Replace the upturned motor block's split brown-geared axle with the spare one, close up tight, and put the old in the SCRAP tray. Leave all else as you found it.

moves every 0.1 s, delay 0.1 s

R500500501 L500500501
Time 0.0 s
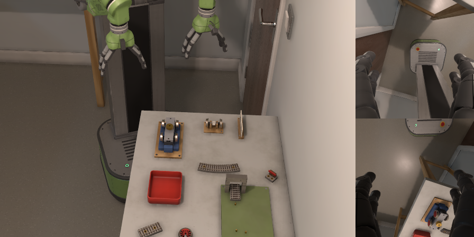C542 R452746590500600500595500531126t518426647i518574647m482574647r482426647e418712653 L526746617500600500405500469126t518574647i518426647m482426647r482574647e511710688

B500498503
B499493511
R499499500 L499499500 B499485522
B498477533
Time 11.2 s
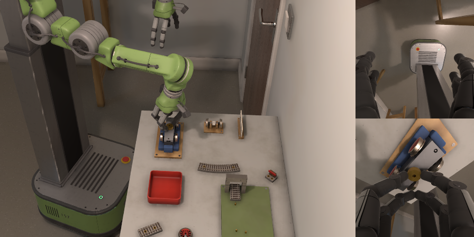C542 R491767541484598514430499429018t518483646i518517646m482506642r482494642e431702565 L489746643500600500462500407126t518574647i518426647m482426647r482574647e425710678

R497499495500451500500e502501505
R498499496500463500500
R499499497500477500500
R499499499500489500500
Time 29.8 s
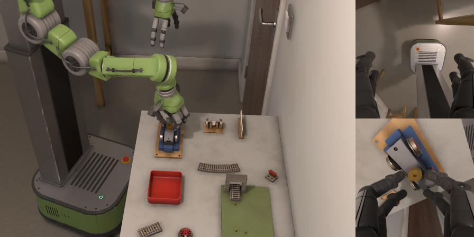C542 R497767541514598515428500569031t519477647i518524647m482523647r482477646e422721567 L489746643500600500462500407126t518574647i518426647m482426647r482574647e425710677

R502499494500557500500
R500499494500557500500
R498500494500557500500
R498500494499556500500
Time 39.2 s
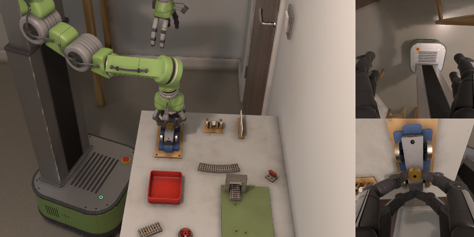C542 R494767543501598521400500502018t519483646i518518646m482507643r482494643e426714566 L489746643500600500462500407126t518574647i518426647m482426647r482574647e425710677

R493499498500446500500
R494499497500445500500
R495499496500445500500
R496499495500446500500
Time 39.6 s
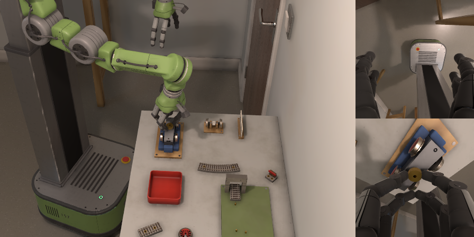C542 R492767541486598515427500431018t519484646i518518646m482507643r482494643e431706565 L489746643500600500462500407126t518574647i518426647m482426647r482574647e425710677

R497499495500451500500
R498499495500457500500
R498499496500468500500
R499499498500479500500
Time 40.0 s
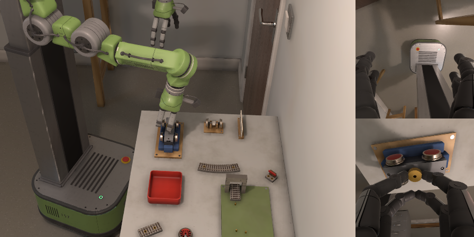C542 R490767539479598502491500400018t519483646i518518646m482507643r482494643e432701567 L489746643500600500462500407126t518574647i518426647m482426647r482574647e425710677

R499499499500490500500
hold
hold
R499495500
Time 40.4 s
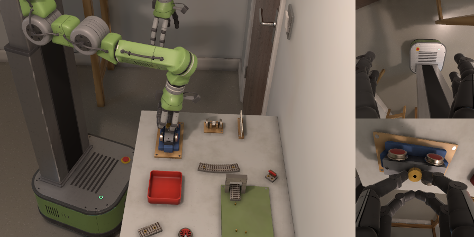C542 R490767538479598498511500401018t519483646i518518646m482507643r482494643e432700568 L489746643500600500462500407126t518574647i518426647m482426647r482574647e425710677

R500490500500501499500
R501483501500505499500
R503478501500512500500
R508483501500524500500
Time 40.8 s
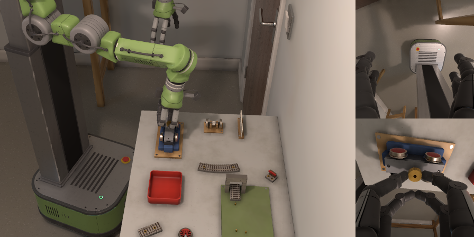C542 R491763538480598499507500400018t519484646i518518646m482507643r482494643e432699568 L489746643500600500462500407126t518574647i518426647m482426647r482574647e425710677

R513492502500535500500
R516499502500542500500
R517501501500544500500
R517501500500544500500
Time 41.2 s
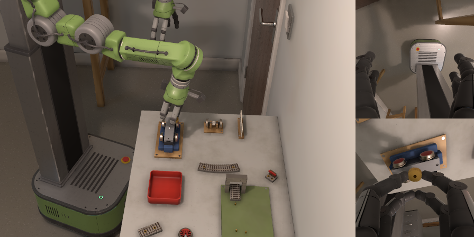C542 R496759539481598508462500408018t519484646i518518646m482507643r482494643e437698564 L489746643500600500462500407126t518574647i518426647m482426647r482574647e425710677

R518500500500544499500
R518501501499544499500
R519501500499543500500
R520501498500543500500
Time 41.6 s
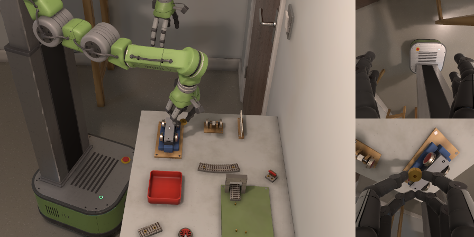C542 R504760539489598518414500449018t519484646i518518646m482507643r482494643e441703561 L489746643500600500462500407126t518574647i518426647m482426647r482574647e425710678

R520501497500544499500
R519501496499544499500
R519501496499544500500e504516498 Le501499499
R519503495500544500500e504514499 Le501498500
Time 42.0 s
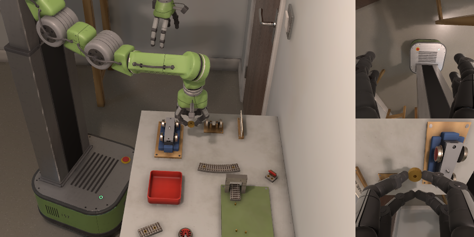C542 R513760538502598520401500511018t519484646i518518646m482507643r482494643e443708559 L489746643500600500462500407126t518574647i518426647m482426647r482574647e425710677

R519506495500542499500
R514516496500532499500
R507529498500520500500
R503527499499510500500
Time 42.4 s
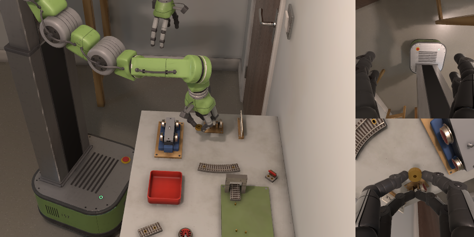C542 R522764536512598516422499563018t519484646i518518646m482507643r482494643e445713558 L489746643500600500462500407126t518574647i518426647m482426647r482574647e425710678

R500519500
R498509501
R498503501
hold
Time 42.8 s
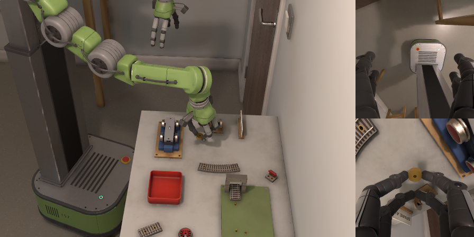C542 R523773535514598515428500570018t519484646i518518646m482507643r482494643e444716559 L489746643500600500462500407126t518574647i518426647m482426647r482574647e425710678

hold
R499504500
R498509500
R498514500501500499500
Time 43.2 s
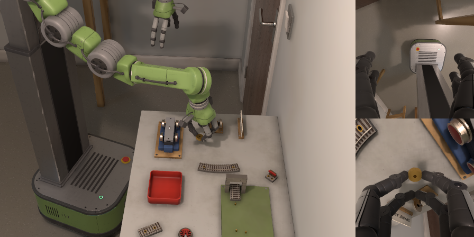C542 R522775535514598514428500570018t519484646i518518646m482507643r482494643e444716559 L489746643500600500462500407126t518574647i518426647m482426647r482574647e425710678

R498516500
R499514500
R499509500
R499504501
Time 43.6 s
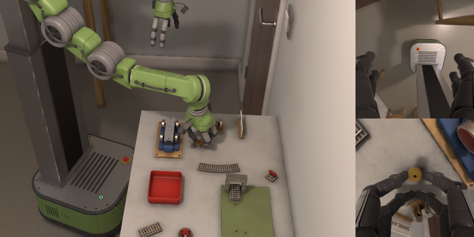C542 R522781535514598515428500570018t519484646i518518646m482507643r482494643e444718559 L489746643500600500462500407126t518574647i518426647m482426647r482574647e425710678

hold
hold
hold
Rt500505499i500493498m500499500r500501500
Rt500499500i500499500m500499500r500501500
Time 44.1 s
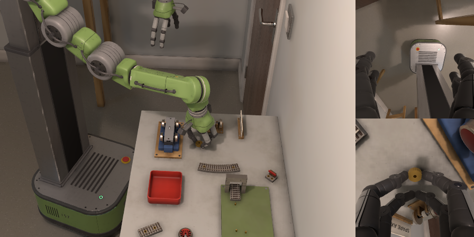C542 R522782535515598515428500570019t519483646i518518646m482507643r482494643e443718559 L489746643500600500462500407126t518574647i518426647m482426647r482574647e425710678

Ri500501500m500501500r500499500
Rt500499500i500501500m500502500r500498500
Rt500499500i500502500m500503500r500497500
R499499501t500497500i500503500m500503500r500497500
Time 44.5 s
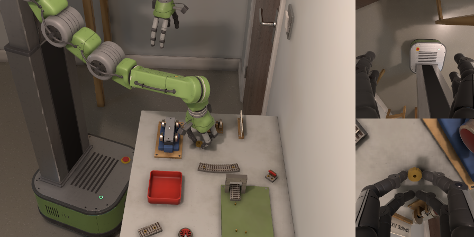C542 R522782535515598515428500570022t519481647i518520647m482508643r482492643e443718559 L489746643500600500462500407126t518574647i518426647m482426647r482574647e425710678

R499495501t500491500i500510500m500513502r500487502
R499490500t500489500i500511500m500516503r500483503
R499480500t500493500i500507500m500515503r500485503
R499470500i500502500r500490502
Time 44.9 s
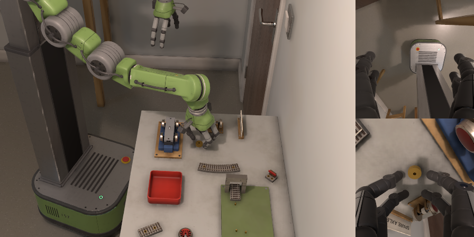C542 R522779535515598515428500570041t519472647i518529647m482521645r482478646e443718559 L489746643500600500462500407126t518574647i518426647m482426647r482574647e425710678

R499459501500502500500i500499500m500505501
R497454501501506499500
R493462501502519497500r500499500
R489475501504532496500m500501500
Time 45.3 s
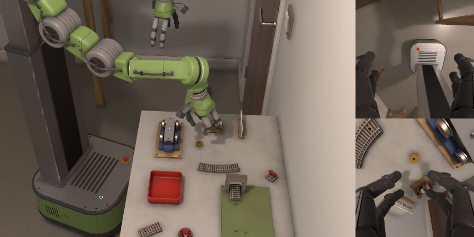C542 R522762535518597515434501575042t519471647i518529647m482528647r482472647e443715559 L489746643500600500462500407126t518574647i518426647m482426647r482574647e425710678

R486488502504538494500
R485496502503540493500
R484500502502540493500
R484500503501540493500
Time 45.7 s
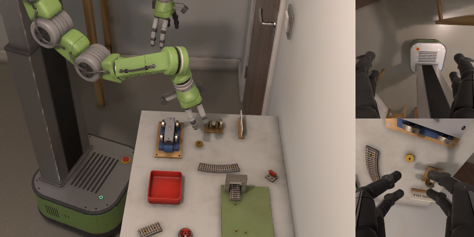C542 R516757535532594505484500599042t519471647i518529647m482529647r482472647e433723563 L489746643500600500462500407126t518574647i518426647m482426647r482574647e425710678

R483500503499541493500
R483500503498541493500
R483500504497540493500
R482500505496540493500
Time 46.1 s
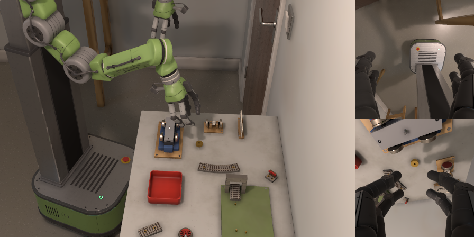C542 R510757536539590482542501591042t519471647i518529647m482529647r482471647e421732572 L489746643500600500462500407126t518574647i518426647m482426647r482574647e425710678

R482500505495540494500
R482500506495541495500
R483500506494541496500
R483500507493540497500
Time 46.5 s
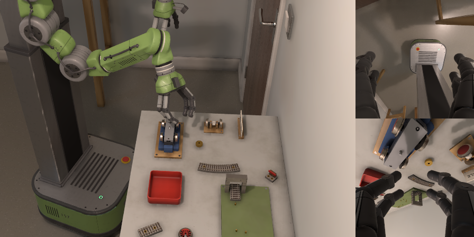C542 R502757537527585455586500552042t519471647i518529647m482529647r482471647e416735579 L489746643500600500462500407126t518574647i518426647m482426647r482574647e425710677

R485500506493536498500
R487499506494532499500
R490499504496524500500
R494499503498515500500
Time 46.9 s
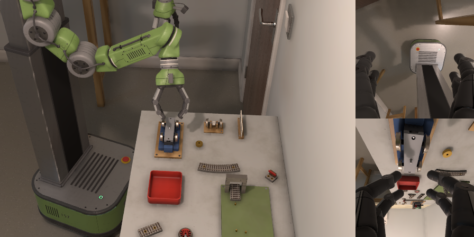C542 R495757539503580439600500504042t519471647i518529647m482529647r482471647e420733582 L489746643500600500462500407126t518574647i518426647m482426647r482574647e425710677

R496500501499507500500
hold
hold
hold
R499503498
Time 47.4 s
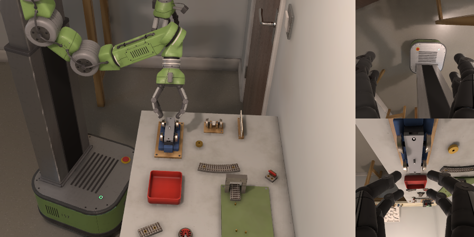C542 R494757540497579438600500495042t519471647i518529647m482529647r482471647e423732582 L489746643500600500462500407126t518574647i518426647m482426647r482574647e425710678

R499508495
R499514492
R499518491
R499519493
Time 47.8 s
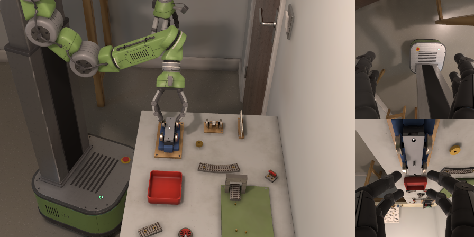C542 R494760538497579438600500495042t519471647i518529647m482529647r482471647e423733582 L489746643500600500462500407126t518574647i518426647m482426647r482574647e425710677

R499517497501500500500
R499513499
R499509500500500500500
hold
